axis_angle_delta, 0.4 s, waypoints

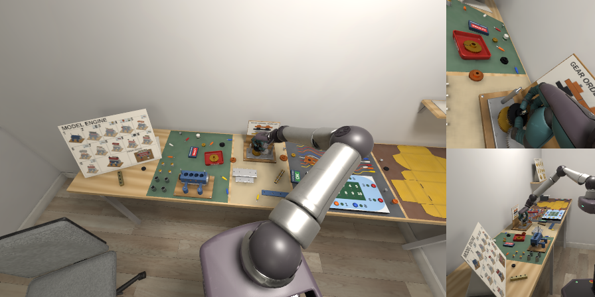R 601 -232 69, 2 1 -100, 90 44 3, 7, tips 18 31 106, 18 61 108, 7 45 63, -10 42 56, -22 41 51. Base. Camera 16 132 879, 61 -16 -78, -25 -97 0

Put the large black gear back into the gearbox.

position: 0.0 0.0 -0.6; rotation: -0.21 0.48 0.85 0.4; gripper: 1.1; thumb: 0.0 -0.4 0.0; index: 0.0 0.3 0.0; middle: 0.0 0.0 0.0; ring: 0.0 -0.1 0.1; little: 0.1 -0.1 0.1
base: 0.0 0.0 0.0
